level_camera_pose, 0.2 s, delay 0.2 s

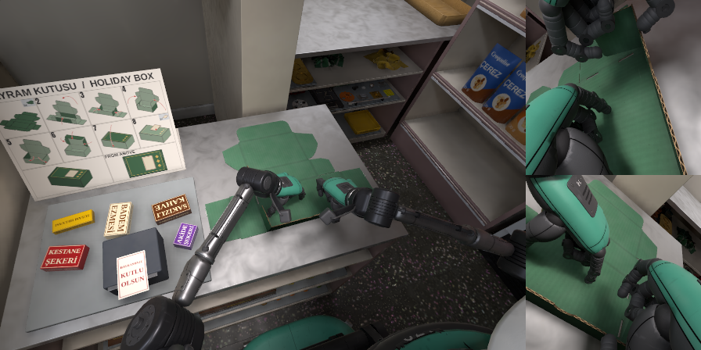R 203 633 355, -3 100 5, -29 -6 95, 28, tips 15 18 106, 16 78 108, 6 44 74, -10 40 66, -21 39 60. L 108 683 383, 2 100 2, -85 3 -53, 70, tips 14 13 122, 15 -100 125, 6 -44 75, -10 -40 66, -22 -40 60. Base. Camera 696, 4 81 58, 100 -5 0
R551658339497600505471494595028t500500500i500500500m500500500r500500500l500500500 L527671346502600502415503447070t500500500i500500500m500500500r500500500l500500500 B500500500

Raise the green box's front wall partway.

R551662340497600506471494595029t501499500i500501500 L527675345503600501415503448056t501488503i502509502m499500499
